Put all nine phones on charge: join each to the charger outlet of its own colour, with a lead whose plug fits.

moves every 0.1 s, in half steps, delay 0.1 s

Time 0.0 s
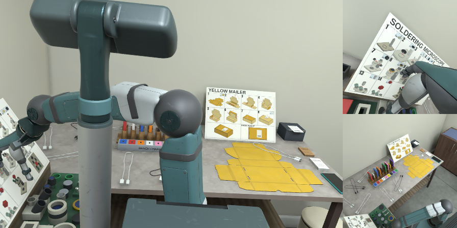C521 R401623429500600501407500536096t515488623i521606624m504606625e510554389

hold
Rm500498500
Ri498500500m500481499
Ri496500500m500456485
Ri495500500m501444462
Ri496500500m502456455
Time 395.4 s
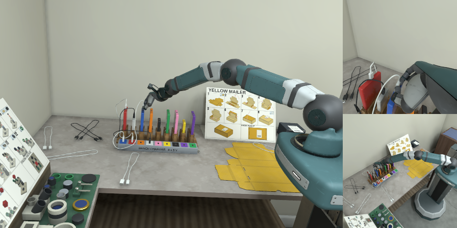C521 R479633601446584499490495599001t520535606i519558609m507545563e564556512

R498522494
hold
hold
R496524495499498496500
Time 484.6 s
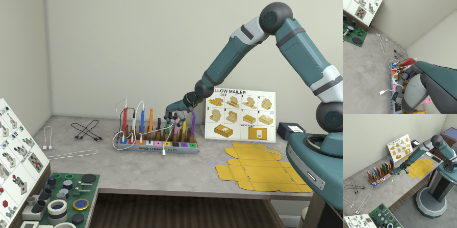C521 R517628539500599510417495556000t518538606i520550607m507545563e583506487

R480566487490510507500
R464566492493506504500
R456562492495500504500
R452558491499496502500
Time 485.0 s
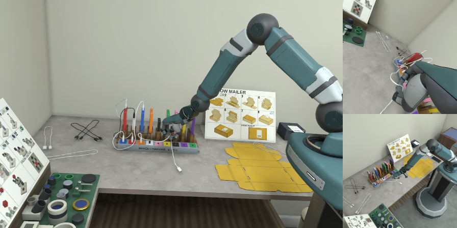C521 R512643536497600503421496561000t518538606i520550607m507545563e576515490

R450556492501494502500
R448556492500494500500
R447554491500492500500
R448554492
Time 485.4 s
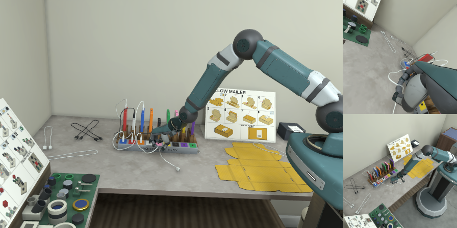C521 R500655534497600502418496558000t518538606i520550607m507545563e567528492

R448556492501494502500
R448556494501494502500
R451554496501494502500t500509496i501491495
R457546494t500504497i500498497m500500502
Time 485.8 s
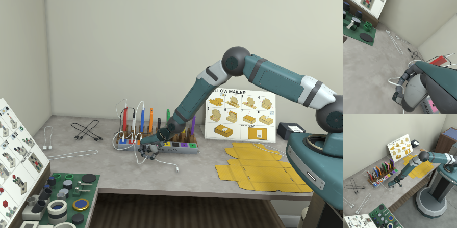C521 R489668533496600502416496554000t518538606i520550607m507545563e561542492

R467536495501496502500t499495501i498510500m500499507
R482518497t499488501i497518501m499499509
R494500500t499486502i497519502m499499508
R500476500500500500500i498512501m500500505
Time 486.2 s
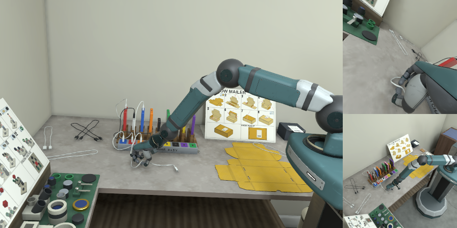C521 R483674533496600503415495552006t517531607i518561608m506543570e557553492

R504452499t500496500m500500502
R519432501500502500500t500499499m500500501
R539428505500504500500m500500501
R563444515500508500500
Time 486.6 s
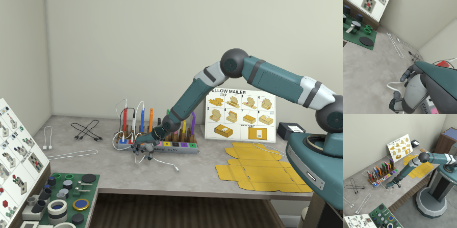C521 R486663533495600503415495553017t517524607i517569608m506543574e559544491

R575468522499510498500
R551486516499508498500
hold
R502502501
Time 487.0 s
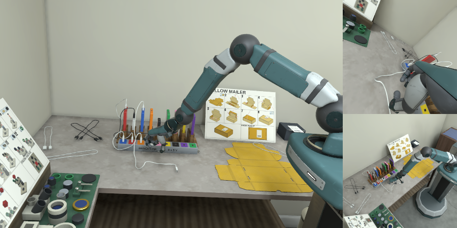C521 R498656536496600503419495558017t517525606i517570608m506543574e565532493

hold
R501500502500500500500
R500500500
Rt501505500i501495500
hold
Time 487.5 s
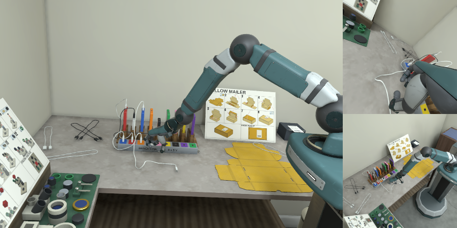C521 R498656536496600503419495558017t517525606i517570608m506543574e565532493

R506504500497506505500i501495500
R518512499493516512500t500502500i501495500
R526518496491524517500i500495500
R528520496487528520500t499497500i500495500
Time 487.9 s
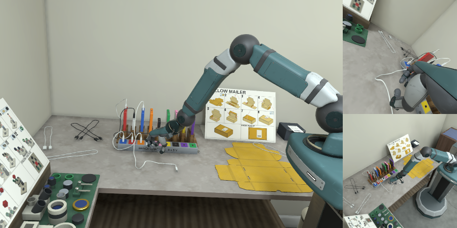C521 R499658536492600501422493562009t518529606i518564608m506543574e566532493

R528522496487528520500t499496500i500495500
R528522496487526520500i501495500
R528520496487526520500i501495500
R528522496488524522500i501495500
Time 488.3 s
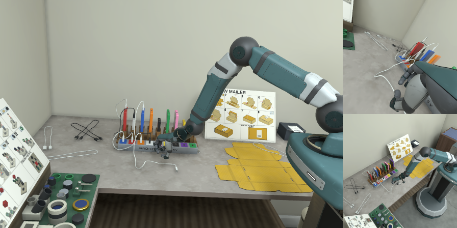C521 R505662534476597495438489578009t517526606i518558608m506543574e566534495

R527522494488524522500i500495499
R527522494488524522500t500502500i500498499
R527522494488524522500t501506499i501497498m500500498
R527522494486524523500t501505500i500498500m500501500
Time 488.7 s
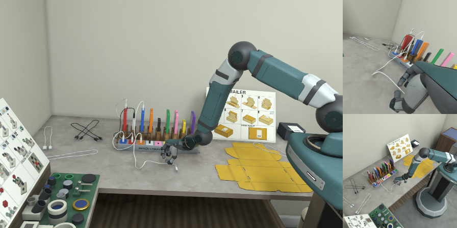C521 R510667533459591492456488589007t517526606i519553608m506543574e566539498

R527524494486522523500t501505500
R527524494486522523500t500504501m500500501
R527522494486522525500t500505500
R529524493486522525500t500505500
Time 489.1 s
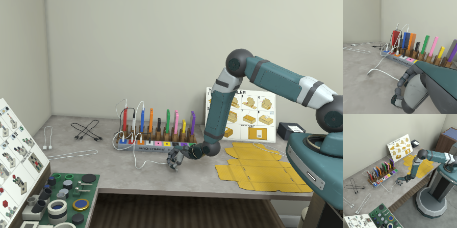C521 R515671531442581492475491596000t518533606i519551608m506544574e566546501

R521524494489516518500t500505500
R510524497t500505500
R502520501501502502500t500505500
R502514501t500505500
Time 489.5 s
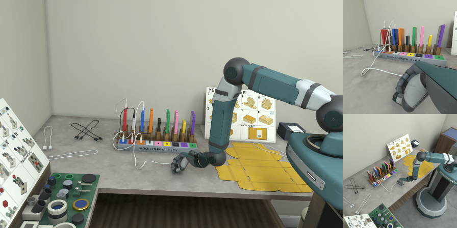C521 R519676530431572493487496599000t518538607i519551608m506543574e565553503

R506512498502496493500t500502499i500498499
R506510498505490482500t500502498m500500498
R506508498507484473500m500500498
R506506498508480471500m500500497
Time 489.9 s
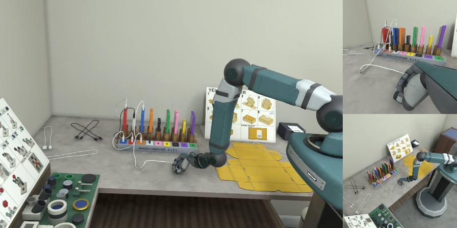C521 R521677531435576494483494598000t517540607i519552608m506543572e566553503

R508502498508480471500m500500498
R508498498509478472500m500500498
R506498500509478472500
R506498500509478472500
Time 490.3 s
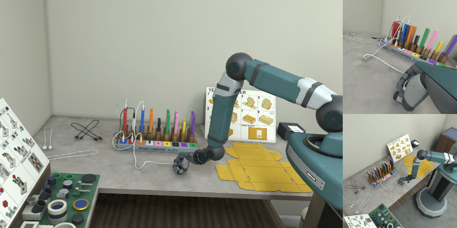C521 R523679531455589491467493594000t517540606i519551608m506543569e567548503

R508498500509476474500
R509498502512476478500
R507500502515474481500
R507498502515474481500
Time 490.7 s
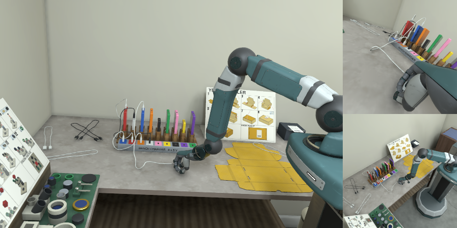C521 R526679531474596492450494586000t517540606i519551608m507543569e568544502

R507498502515474481500
R507500502513474481500
R507500504515474481500
R509500503516474483500t500501499
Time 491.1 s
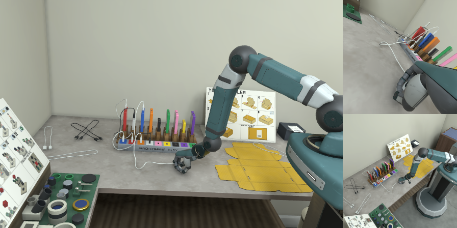C521 R528679532489599499433493574000t517540606i519551608m507543569e568542502

R509500503518474484500
R510500505519474486500i501498499
R508498506519474486500
R508500506519474486500
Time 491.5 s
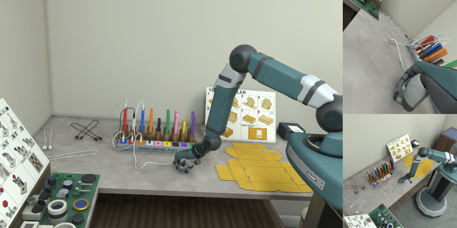C521 R531679533501599512418494558000t517539606i519551608m507543569e569541502

R510500505521474487500
R510500505522474491500
R509500508524476491500
R507500508524476491500
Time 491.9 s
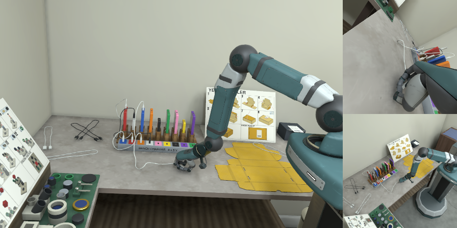C521 R533678535506596528408494539000t517539606i520551608m506543569e569542503

R506502507525476493500
R508502506527478492500
R506500507521484494500
hold
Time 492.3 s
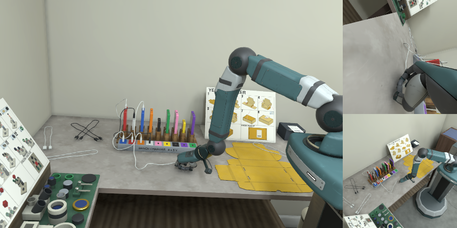C521 R534678537505588547402495521000t517539606i520551608m506543569e568544503

hold
R500500500500500500500
hold
hold
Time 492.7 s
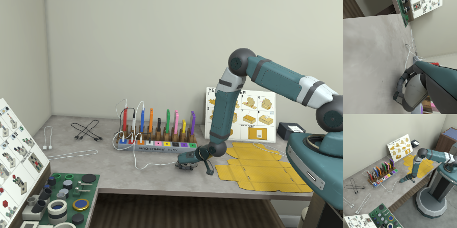C521 R535678538504586551402495517000t517539606i520551608m506543569e568545503

hold
hold
R503500503512492499500
R506500507526484496500
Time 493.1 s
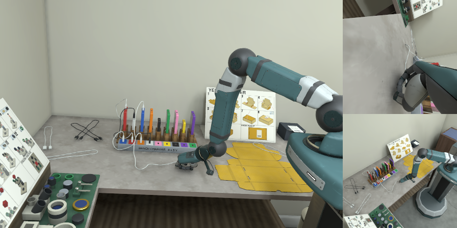C521 R535678538504586551402495517000t517539606i520551608m506543569e568545503

R507502508530482497500
R505500511530484495500
R508500519520490496500
R507500525512498499500
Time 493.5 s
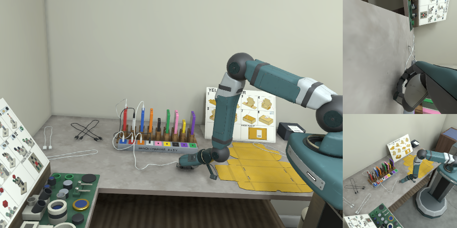C521 R536678540499574567400496504000t517539606i520551608m506543569e568549504

R506496515
R504490501
R502480493
R500472492498500501500
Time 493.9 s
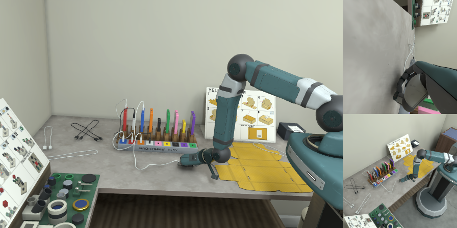C521 R537677544499570571400496503000t517539606i520551608m506543569e569550506

R498476501490508507500t500498500i499503500m500500501
R498484509481518514500t500491500i498512500m500500503
R498488513475522516500t500487500i498517500m500500505
R498490513475522516500t500487501i498515500
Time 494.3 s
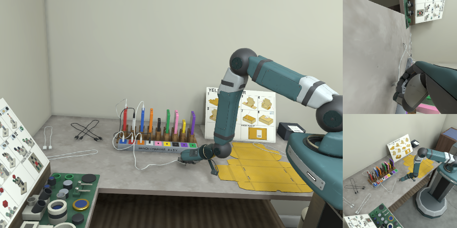C521 R537672543500575566401491509000t517537606i519554608m506543570e570544505

R498490513478522517500m500500503
R498490513478524517500t500497500
R498490515477524515500
R498490515477524515500
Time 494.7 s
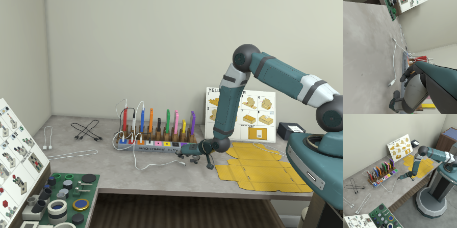C521 R536670546500586551406482529016t517525607i517569608m506543574e572541506

R500490513478524517500
R500490513478524517500
R500490513480524516500
R500492513480524516500
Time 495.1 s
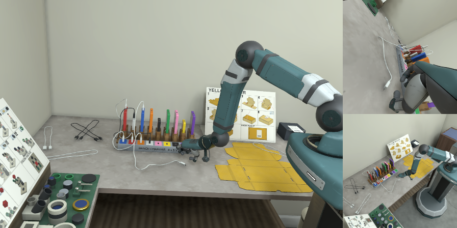C521 R536668548496593536416478549016t517525607i517569608m506543574e575538507

R500492513477524515500
R500492515479524514500
R500492515480524516500
R500492513480526516500
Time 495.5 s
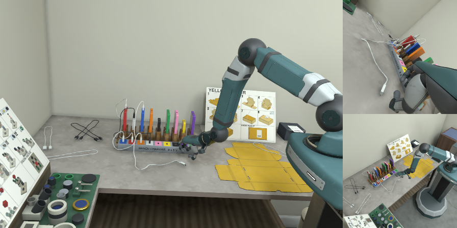C521 R535667550490597522429478567016t517525607i517569608m506543574e577536508

R500490513480526516500
R501492512480526516500
R502492514482526516500
R500492515482526516500
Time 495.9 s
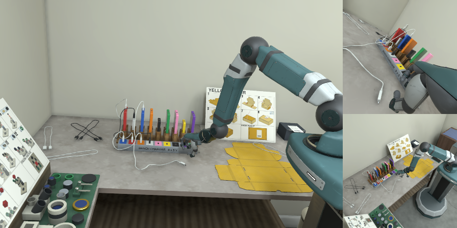C521 R535665552480598509447481583016t517525607i517569608m506543574e578534508

R501492512482526516500
R501492512482526516500
R501494512482526516500
R501494512481524514500
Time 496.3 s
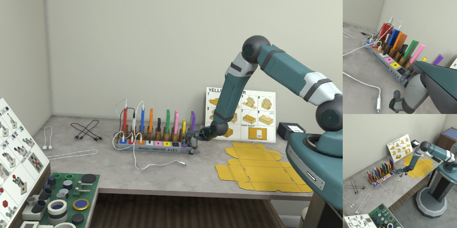C521 R535663555469595500466489593016t517525607i517569608m506543574e580533509

R500496508488514508500
R501498504497504503500
hold
R502500499500500500500
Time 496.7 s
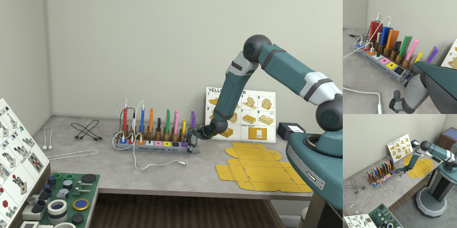C521 R535662557462593496478495597016t517525607i517569608m506543574e581533509

R499502496501502502500
R495516483499506511500
R493532469497512520500
R493538461497514524500
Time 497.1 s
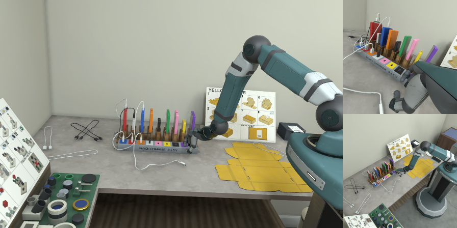C521 R534664555459591497480495598016t517525607i517569608m506543574e580534510

R494538460495514524500
R494538466496512522500
R495534474497508518500
R497530484497504511500
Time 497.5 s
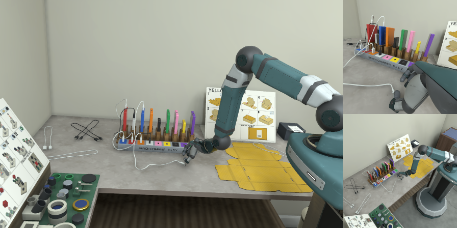C521 R532672547443582499491495599016t517525607i517569608m506543574e575544510

R500526494499502504500
R500518500
R501512502
R500506500
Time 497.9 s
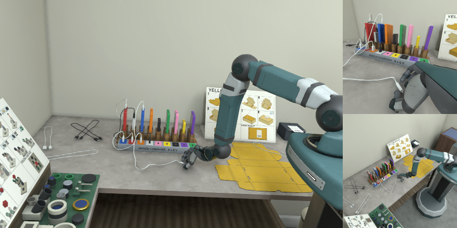C521 R532677545439580499493496600016t517525607i517569608m506543574e574551511

R500502500
Rt500505500i500495500
hold
Ri500495500
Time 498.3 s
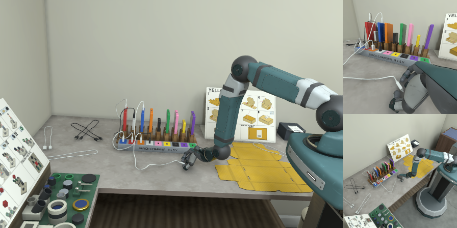C521 R532678545439580499493496600015t517526607i517568608m506543574e574552511

Ri500495500
Rt500501500i501495500
Rt500501500i500495500
Rt500503500i500495500
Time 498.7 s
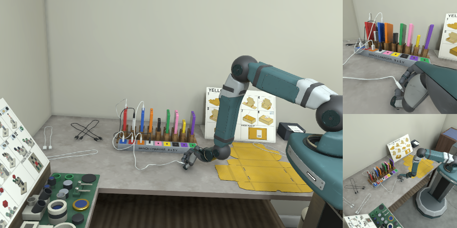C521 R532678545440580499493496600007t517530607i518562608m507543574e574552511

Rt500504500i500495500
Rt500504500i501495500
Rt500504500i501494500
Rt500500499i500499499
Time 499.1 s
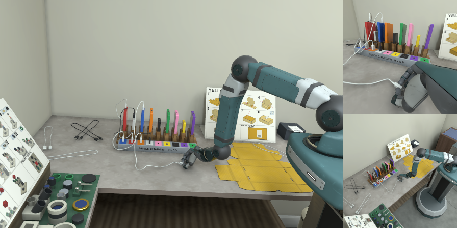C521 R532678545440580499493496600001t517533607i518557609m507543574e574552511

Rt500501498i500497497m500500499
Rt501503497i501495496m500500497
Rt501506497i501494496
Ri501495497m500500497
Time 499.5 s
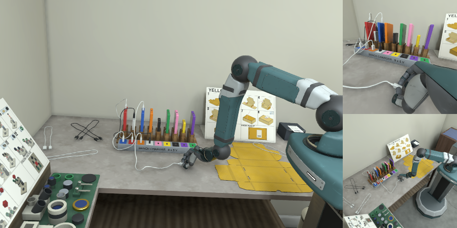C521 R532678545440580499493496600000t517534605i519555607m507543573e574552511

Rt500506498i501493497m500500497
Rm500500497
Rt501506498m500500497
Rm500500497
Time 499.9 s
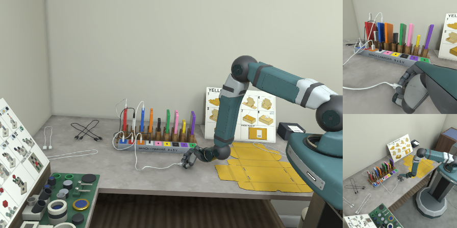C521 R532678545440580499493496600000t517535606i519554608m507543569e574552511

hold
Rt501507497m500500497
hold
Rm500500497
hold
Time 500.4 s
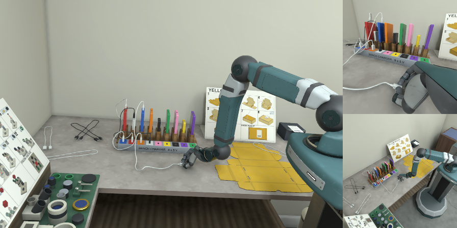C521 R532678545440580499493496600000t518535606i519554608m507543565e574552511

R505498496502494491500
R511494495506484477500m500501499
R513492494506478471500
R514492492506478471500
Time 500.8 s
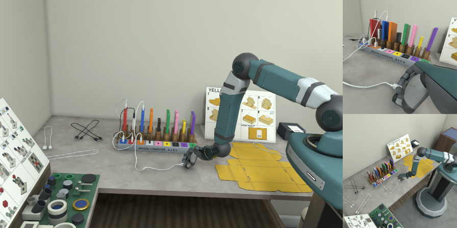C521 R534678544449586497485494599000t517535606i519554608m507544563e574549511

R514492492507476473500
R512492492507476473500
R510494491510474476500
R507496489515474481500
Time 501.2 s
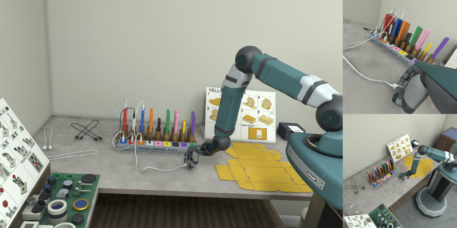C521 R537676543468595495467494594000t518535606i519554608m507544563e575543510

R507496489518472484500
R507496489520472484500
R505496490521472486500
R505496488521474486500
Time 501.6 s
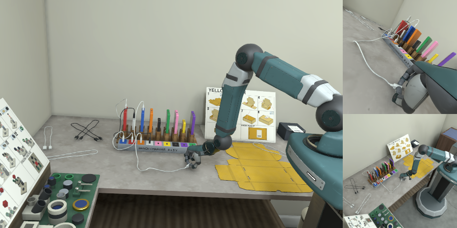C521 R539676541481598503446487583000t518535606i519554608m507544563e575541509

R507496488521474486500
R507498488521474486500
R505498490521480494500
R504496493522488504500
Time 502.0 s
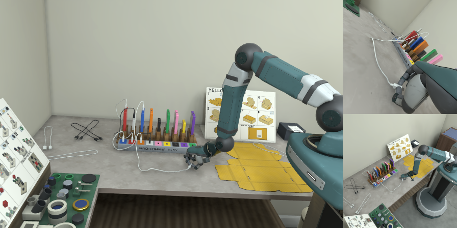C521 R541675539490598517430481569000t518535606i519554608m507544563e574540508

R505494494523496516500
R503496495522502525500
R501496498520506532500
R502496499520506534500
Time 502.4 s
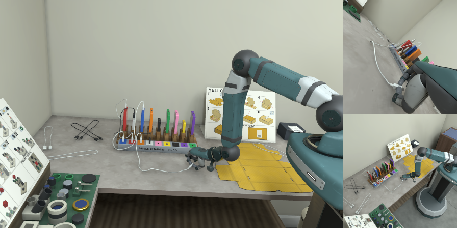C521 R541673538477592533433461563000t518535606i519554608m507544563e573546509

R504496499520504532500
R504498499520504532500
R502498499520504534500
R501498498520502534500t501506498m500501500
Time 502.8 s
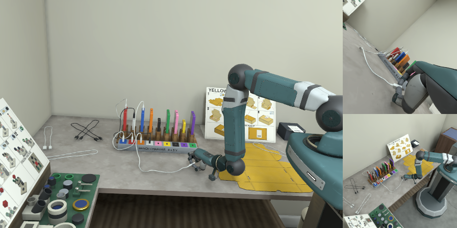C521 R541672539458578547447437557000t518535606i519554608m507544563e572559510

R501500498515502523500t501503499i501497498
Rt500499500i500501500m500499500
Rt500497500i500503500m500499500
R500500500500500500500t500495500i499505500
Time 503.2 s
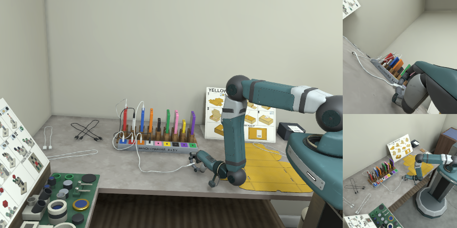C521 R541671539449567553457426551000t518534606i519555608m507544563e572570511

Rt499487500i498515499m500500504
Rt499489500m500499506
Rt499495500i499509499m500499509
Rm499500506
